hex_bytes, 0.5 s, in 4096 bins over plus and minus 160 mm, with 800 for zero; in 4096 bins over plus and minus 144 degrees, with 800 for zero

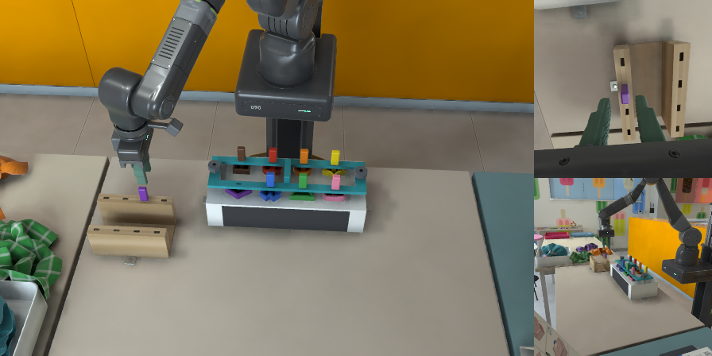R -265 959 888, 1 100 0, -6 1 -100, 27. Base. Camera 1125, 0 74 67, 100 0 0

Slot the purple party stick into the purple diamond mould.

7B98218ED800800800C12800800800
